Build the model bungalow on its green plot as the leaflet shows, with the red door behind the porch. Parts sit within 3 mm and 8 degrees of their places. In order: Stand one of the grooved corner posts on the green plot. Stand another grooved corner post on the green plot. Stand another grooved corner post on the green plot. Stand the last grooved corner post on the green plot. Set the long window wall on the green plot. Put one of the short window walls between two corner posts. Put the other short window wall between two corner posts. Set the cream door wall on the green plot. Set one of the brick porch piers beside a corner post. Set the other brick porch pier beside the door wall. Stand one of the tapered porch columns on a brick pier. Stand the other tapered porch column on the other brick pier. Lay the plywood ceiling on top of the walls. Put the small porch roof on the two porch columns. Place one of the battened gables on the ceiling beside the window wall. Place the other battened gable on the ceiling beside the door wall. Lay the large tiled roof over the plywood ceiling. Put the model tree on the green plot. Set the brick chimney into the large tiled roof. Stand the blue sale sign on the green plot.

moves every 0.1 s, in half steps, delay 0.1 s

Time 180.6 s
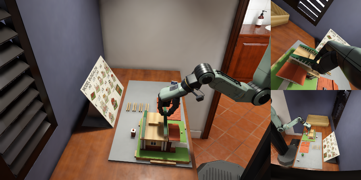C535 R533655422493600502402493519000t520543648i521570650m508554576r486552567e643636437

R499506502
hold
R500500500
hold
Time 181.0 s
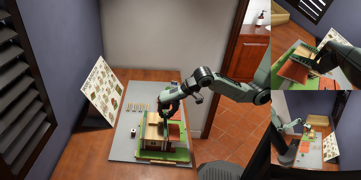C535 R532658423493600501402493519000t520543648i521570650m508554576r486552567e645636437

hold
hold
R502500499499500502500
R504502501498500507500
R504504501498500507500
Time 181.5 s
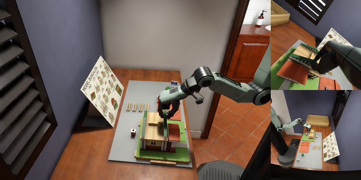C535 R533658422492600501402492519000t520543648i521570650m508554576r486552567e645636437

R502506501
R500508500
R498510501
R498510501
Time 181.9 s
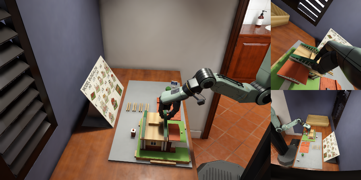C535 R533659423489599500402489519000t520543648i521570650m508554576r486552567e648636438

R500508500
R502508499
R502508499
R500506500
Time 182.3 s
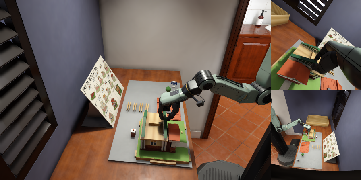C535 R533661423489599500402489519000t520543648i521570650m508554576r486552567e649636438

R500504500
hold
hold
hold
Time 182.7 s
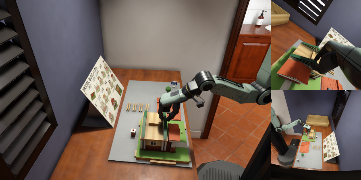C535 R533662423489599500402489519000t520543648i521570650m508554576r486552567e649636438

hold
R500500500t502508498i501492498
R500498500t500499500i500499500
Ri500501500
hold
Rt500500499i500501500
Rt500499500i500501500
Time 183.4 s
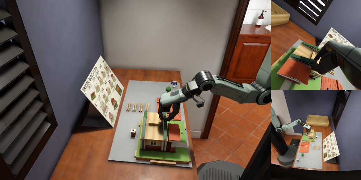C535 R533662422489599500402489519003t519541649i521572651m508554576r486552567e649636438

Rt500495500i499505499m500500501r500500501
Rt500492500i499508499m500501504r500498506
Rt500494500i499506499m500499505r501497508
Rm500499509r501497508
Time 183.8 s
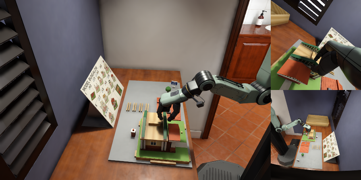C535 R533662422489599500402489519012t519535648i521578650m508554578r486550570e649636438

R500496500m500499506r501499506
R500478500m500501505r500500505
R501464504500504500500t500499500m500500503
R504472522500516500500
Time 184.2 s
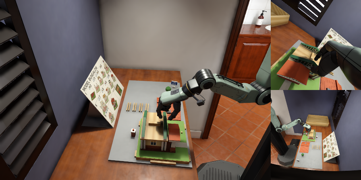C535 R533659423489599500402489519014t519534648i520580650m508553586r487548579e648636438

R509488537499526498500m499500502
R512502547499534498500m499500502
R511510551501536498500
R511514551501538498500m500500502
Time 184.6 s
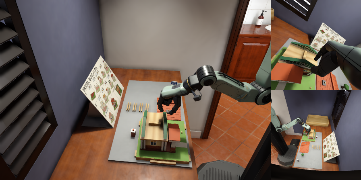C535 R535657431490599502409490539014t519533648i520580650m508553588r487549580e648636438

R511514551502538499500
R514516552502538499500
R514518552499538498500
R514518552499538498500
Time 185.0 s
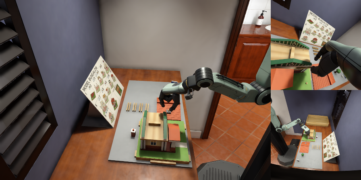C535 R538660443492600504424491564014t519533648i520580650m508553590r487549580e648636438

R511516551501536498500
R511518551501536498500
R511518551499538498500
R511518551499538498500
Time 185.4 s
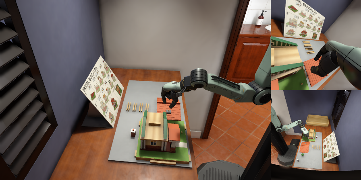C535 R541664454495600505445493583014t519533648i520580650m508553590r487549580e646636438

R512518553500538500500
R512516553502536499500
R513518550501536498500
R513518550499538498500
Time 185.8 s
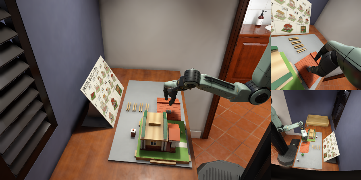C535 R544668466497600506471493595014t519533648i520580650m508553590r487549580e642636438

R511518551499538498500
R512516553499538498500
R512516553499536498500
R511516549502534499500
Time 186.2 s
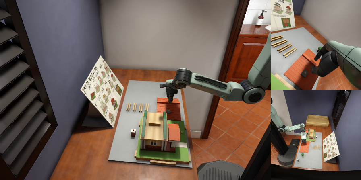C535 R547672478499600505500495600014t519533648i520580650m508553590r487549580e636635439

R510514541502530499500
R507508523499518498500
R502502508
hold
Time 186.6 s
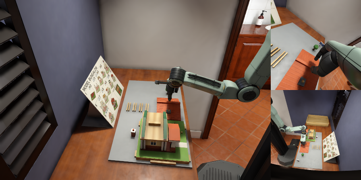C535 R549675485501600505518495598014t519533648i520580650m508553590r487549580e631634441

hold
hold
hold
hold
R500520500
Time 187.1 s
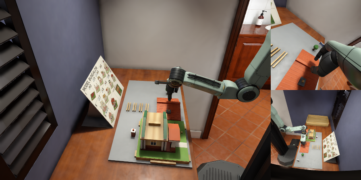C535 R548675485501600505518495598014t519533648i520580650m508553590r487549580e631634441

R498542501502498501500
R498548501
R500544500t501501500
R500528500t500504500i500497500
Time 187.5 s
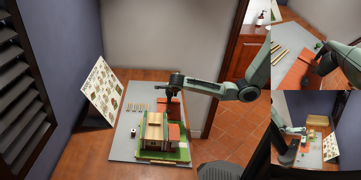C535 R548683485501600506517494598014t519533648i520580650m508553590r487549580e632634441

R502512499
R500502500
Rt500503500i500497500
Rt500503500i500497500
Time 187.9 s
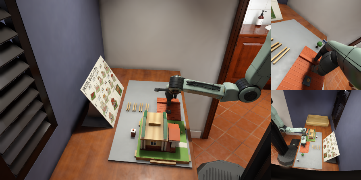C535 R548686485501600506517494598009t519537648i521577650m508553590r487549580e632634441

Ri500497500
Rt500503500i500496500
Rt500503500
Rt500503500i500496500
